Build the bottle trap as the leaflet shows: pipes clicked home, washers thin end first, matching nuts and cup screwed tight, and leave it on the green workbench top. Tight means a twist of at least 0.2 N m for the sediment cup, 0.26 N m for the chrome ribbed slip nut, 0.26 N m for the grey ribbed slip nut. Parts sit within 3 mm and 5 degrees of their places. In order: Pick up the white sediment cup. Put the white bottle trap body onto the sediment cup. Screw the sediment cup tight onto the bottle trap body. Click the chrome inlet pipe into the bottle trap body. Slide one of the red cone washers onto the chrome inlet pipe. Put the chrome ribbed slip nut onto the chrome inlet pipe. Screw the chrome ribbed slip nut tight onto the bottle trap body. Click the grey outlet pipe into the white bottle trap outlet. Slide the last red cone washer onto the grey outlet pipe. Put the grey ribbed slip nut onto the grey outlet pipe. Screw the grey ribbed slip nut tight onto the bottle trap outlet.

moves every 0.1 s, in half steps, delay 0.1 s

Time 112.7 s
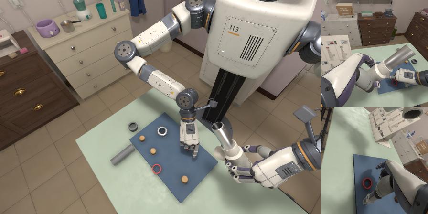C556 R525664311500600500509500400072t515488623i515606624m506544575r490540566l478539559e460604389 L548611279466581548568486572044t512483624i524424625m506423626r490458556l478459551e655607282

Lt505461486
hold
hold
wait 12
Lt504461487
hold
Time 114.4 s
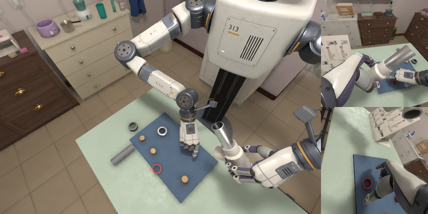C556 R525664311500600500509500400072t515488623i515606624m506544575r490540566l478539559e460604389 L548611279466581548568486572044t512483624i524424625m506423626r490458556l478459551e655607282

hold
hold
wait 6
R500510500t500508502i499485502
R498520500t500512502i499482498 Lt507461487
R498528500t500513501i500484496e504506497
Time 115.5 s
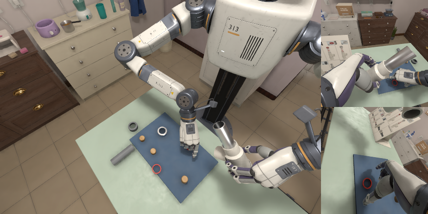C556 R525666311500600500509500400064t515491624i515597625m506544575r490540566l478539559e460605389 L548611279466581548568486572044t510483624i524424625m506422626r490458556l478459551e655607282

R500528500t500510498i501488485e504508497
R500524500t500509493i500496492
R500520502t500511486i500497492
R500512500t501510493i500498501
Rt501513500i502487496m500500497r500500498l501500499
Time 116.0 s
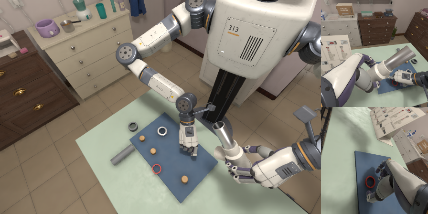C556 R525671311500600500509500400039t515509618i515582613m506544575r490540566l478539559e460607389 L548611279466581548568486572044t511483624i524424625m506422626r490458556l478459551e655607282

Rt500500499i500499498m501500500r500499500l501500500
Rt500499498i500501500
Rt500506495i500497501m500500499r500500499l500500499
Rt500501493i500501497m499500500r500500501l500500501
Rt500505499i501494497m500500499r500501499l500500499
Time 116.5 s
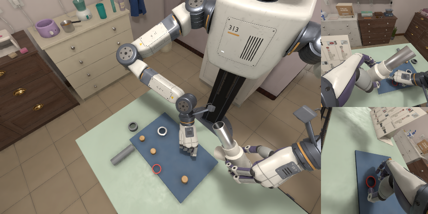C556 R525672311500600500509500400026t516518613i516575612m506544573r490540565l479539558e461607389 L548611279466581548568486572044t511483624i524424625m506422626r490458556l478459551e655607282

Rt500494498i500504496m500500501r500500501l500500501
Rt500500499i501499498
R500502502t500497496i500504499m500500501
R500510502
R500520500
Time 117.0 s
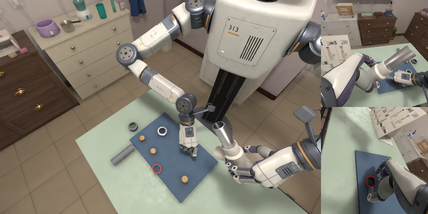C556 R525672311500600500509500400028t516517608i517577607m506544574r490540566l478539559e461608389 L548611279466581548568486572044t511483624i524424625m506422626r490458556l478459551e655607282

R500524500
R500524500
R500518500
R500514500
R500508500
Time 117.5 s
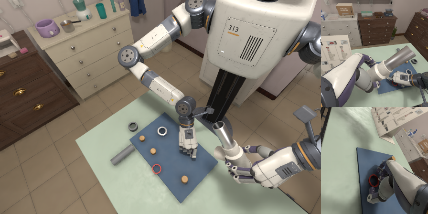C556 R525677311500600500509500400030t516516607i516578608m506544574r490540566l478539559e462610389 L548611279466581548568486572044t511483624i524424625m506422626r490458556l478459551e655607282

R500504500
R500502500
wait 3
Ri499501500
Rt501505499i500495500
hold
hold
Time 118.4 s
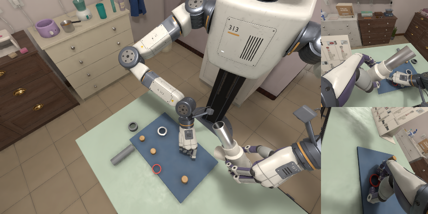C556 R525678311500600500509500400026t516519606i516575608m506544574r490540566l478539559e462611389 L548611279466581548568486572044t511483624i524424625m506422626r490458556l478459551e655607282

Rt500504500i500495500
Ri501495500
Rt500500501i500499500
Rt500500499i500498499m500500499r500500499
Rt500502499i500497499m500500497r500500497l501500497 Lt508461487i499519496m498521494
R500502500
R500502500t500504499i500496499m500500497r500500497
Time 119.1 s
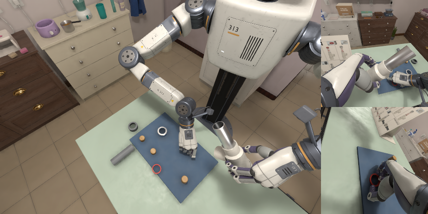C556 R525678311500600500509500400022t516521606i517572607m506544572r490540564l479539558e462611389 L548611279466581548568486572044t512483624i525424625m505423626r490458556l478459551e655607282

Ri501495499m500500497r500500497l500500498
Rm500500497l500500498
Rm500500497r500500497l500500498 Lt504460487m500520494
Rt501503500m500500497l501501498
R500504502
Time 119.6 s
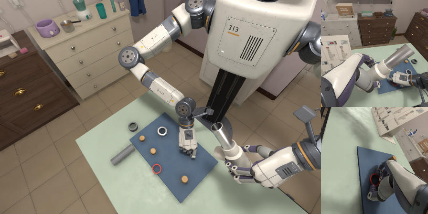C556 R525678311500600500509500400021t516522606i517572607m506544568r490540560l479539555e462611389 L548611279466581548568486572044t513483624i525424626m505423626r490458556l478459551e655607282

Rm500500497r500501498l500501498
hold
hold
R500498500m500501500r500502499
R500494502
R500486500
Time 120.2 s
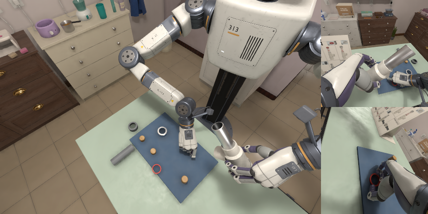C556 R525678311500600500509500400022t517521606i517572607m506544565r490541557l479541552e462611389 L548611279466581548568486572044t512483624i526424626m505423626r490458556l478459551e655607282

R500478500
R500466498
R500454500 Lt504460487
R500442500
R500434498e488460492
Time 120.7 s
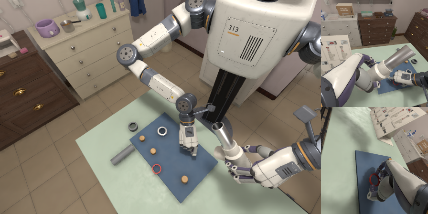C556 R525670311500600500509500400022t517521607i517572607m506545565r490542557l479541552e461608389 L548611279466581548568486572044t512483624i526424626m505423626r490458556l478459551e655607282

R499426496499500496500e487454495
R497418495498498492500
R494410491495498487500
R491402488492498481500
R488394484491498477500
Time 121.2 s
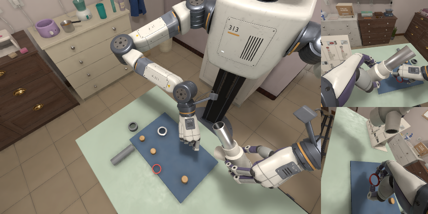C556 R524648309509600497509496401022t517521607i517572607m506545565r490542557l479541552e456596391 L548611279466581548568486572044t511483624i526424626m505422626r490458556l478459551e655607282

R490386484490498473500e479448529
R490384482490498473500
R490390482490496473500
R490396484491496475500
R490400484489498478500
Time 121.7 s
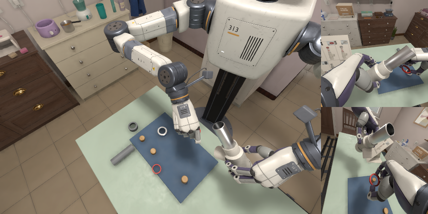C556 R523622305528595490510486401022t517521607i517572607m506545565r490542557l479541552e453586396 L548611279466581548568486572044t511483624i526424626m505422626r490458556l478459551e655607282

R491408486491498477500
R491412486492498479500
R491418488492498479500e498480509
R494426489492498481500
R494432489494498483500
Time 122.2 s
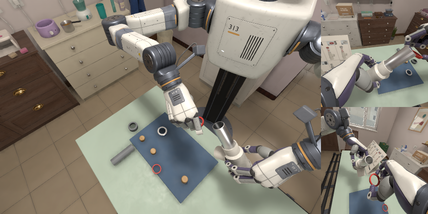C556 R521597300547587482508476403022t517521607i517572607m506545565r490542557l479541552e451580400 L548611279466581548568486572044t511483624i526424626m505422626r490458556l478459551e655606282

R496438489495498485500
R498442488495500487500
R501452487495500487500
R511468483496500489500
R520486479496498493500t500504499i500497500l500501500 Li497520495
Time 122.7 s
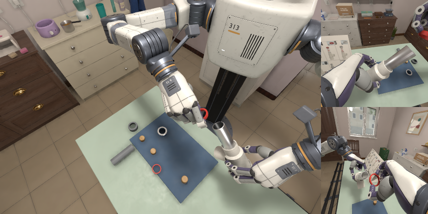C556 R522584297557580480506471404022t517521607i517572607m506545565r490542557l479541552e452579397 L548611279466581548568486572044t511483624i526424626m505422626r490458556l478459551e656606282

R522502479497500496500
R521512483
R516512488
R511510494
R505506497
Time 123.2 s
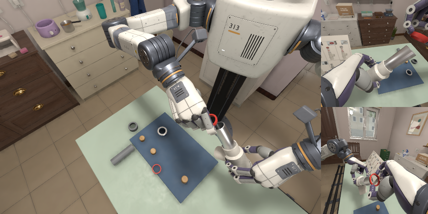C556 R526585293558579479505470405022t517522606i517572608m506545565r490542557l478541552e453580393 L548611279466581548568486572044t511483624i525424625m505422626r490458556l478459551e656606282

R504504497
hold
hold
hold
R500500502
R505500503498502502500
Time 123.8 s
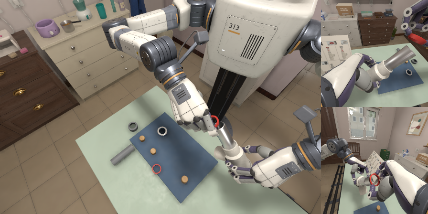C556 R527586293558579479505470405022t517522606i517572608m506545565r490542557l478541552e454580392 L548611279466581548568486572044t511483624i525424625m505422626r490458556l478459551e656606282

R509502502499502504500
R513502503497504507500
R515502501497504507500
R515500503497504507500
R513502501497504505500
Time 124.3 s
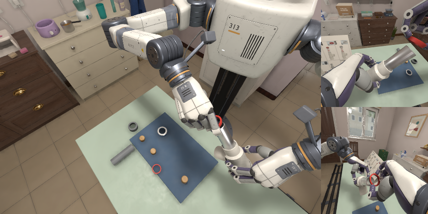C556 R529586293554581476504469405022t517522606i517572608m506545565r490542557l478541552e454579392 L548611279466581548568486572044t511483624i525424625m505422626r490458556l478459551e656606282

R510504500
R507508496
R507510494
R507510494
R505508495
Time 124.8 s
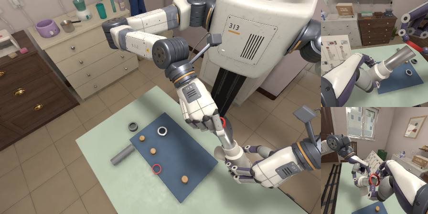C556 R532588293552581474503468405022t517522606i517572608m506545565r490542557l478541552e454579390 L548611279466581548568486572044t511483624i525424625m505422626r490458556l478459551e656606282

R504506499
R503506504
R501504506
R499504506498502500500
R499502504494504499500
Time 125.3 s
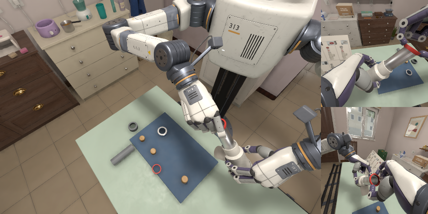C556 R532589293552581474503468405022t517522606i517572608m506545565r490542557l478541552e454580390 L548611279466581548568486572044t511483624i525424625m505422626r490458556l478459551e656606282

R501502504489506498500
R502504502487508497500
R502504502485508497500
R502502502485508497500e498520511
R502502500487508497500
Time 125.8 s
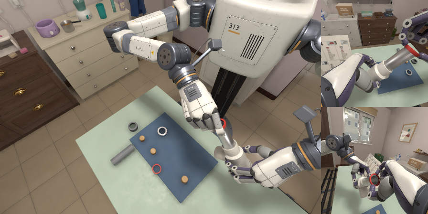C556 R533590293552576461496457410022t517522606i517572608m506545565r490542557l478541552e454585393 L548611279466581548568486572044t510483624i525424625m505422626r490458556l478459551e656606282

R504504497489506498500
R504506497491504498500
R505506495 Lt507460486i497520495m500521493
R505506493
R507506492
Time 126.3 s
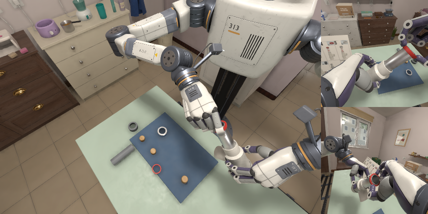C556 R533591292552573455493452413022t517522606i517572608m506545565r490542557l478541552e454589393 L548611279466581548568486572044t511483624i524424625m506423626r490458556l478459551e655606282

R507510494t499503499i501495499
R507510494
hold
R502502498
hold
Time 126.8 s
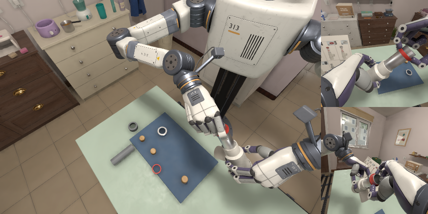C556 R535593290552573455493452413022t516522606i517572608m506545565r490542557l478541552e455591391 L548611279466581548568486572044t511483624i524424625m506423626r490458556l478459551e655606282

hold
Ri500496498
Rt500501499i500498499
Rt500499500i500501500
Rt500497500i500503500
Rt498495500i500504500
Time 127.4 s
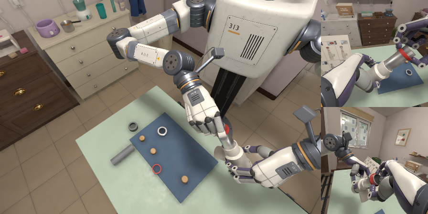C556 R535593290552573455493452413022t516521606i517573608m506545565r490542557l478541552e455591391 L548611279466581548568486572044t511483624i524424625m506423626r490458556l478459551e655606282

Rt498496501i500504500
Rt500498500
hold
hold
R496498503500494490500
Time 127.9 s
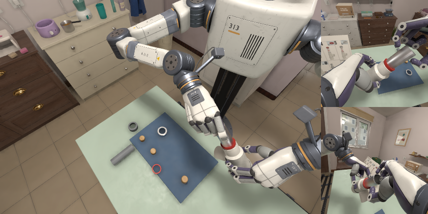C556 R535593290552573455493452413029t516517607i517577608m506545565r490542557l478541552e455591391 L548611279466581548568486572044t511483624i524424625m506423626r490458556l478459551e655606282

R493494506499486474500
R491494506497482468500m500499503r500500502l500500502
R493496506498482470500m500499505r500499504
R495498503498484472500m500500506l501498503
R496498501499486474500i499500499m500500506l500499503
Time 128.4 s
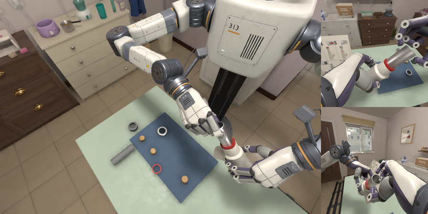C556 R534591292572558463493452412028t516517607i517577608m506544569r490541561l478541554e453591397 L548611279466581548568486572044t511483624i524424625m506423626r490458556l478459551e655606282

R496498499497486474500t500503500i500495499m500500505r500499506l501498505
R498500498498484470500t500505500e513558501
R498502498497482466500t501505500i501495500
R500502500496480462500i500496500l500500501
R500502500496478460500t501502500
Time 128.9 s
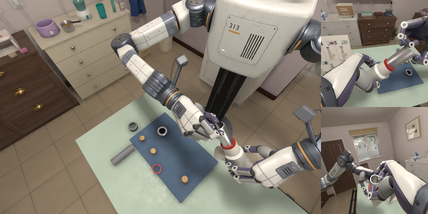C556 R534590292590535474493452412021t517522607i517572607m506544574r491540566l479539559e458608397 L548611279466581548568486572044t511483624i524424625m506423626r490458556l478459551e656606283

R502502500495478458500i500499500
R504504499497480464500t499498500i500499500r500500499
R505506497497486474500t500503499i501495499m500500498r500500498l500500498
R505508495499492486500t500506498i501492498m500500497r500500497l501500497
R509512494t500501500i500501500m500500501r500500501l500500501
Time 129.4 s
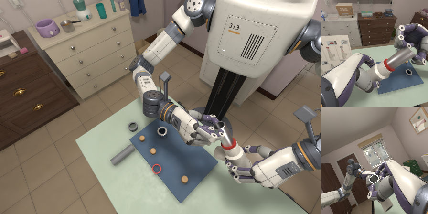C556 R535590292598511486493452413017t517523606i517568607m506544573r491540565l479539559e470626394 L548611279466581548568486572044t511483624i524424625m506423626r490458556l478459551e656606283

R511514494i499504501m500500502l500500502
R514518491l500500502
R514518489i500503501
R514520489i500501500
R512518489i500499500
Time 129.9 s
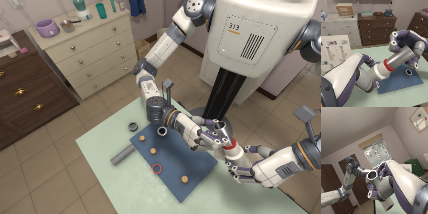C556 R538595290599510487493452412019t517524606i517571608m506544574r491540567l479539560e475630392 L548611279466581548568486572044t510483624i524424625m506423626r490458556l478459551e656606283

R512518489i500499500
R514518489
R514520489
R512516489
R509512492
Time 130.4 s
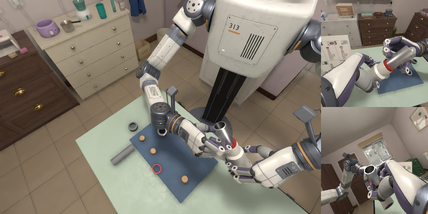C556 R541599287599510487493452412019t517523606i517570608m506544574r491540567l479539560e478633390 L548611279466581548568486572044t510483624i524424625m506423626r490458556l478459551e656606283

R505506495
R504504497
hold
R502502500m499499500
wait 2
Rt499494501i499508500m501500500
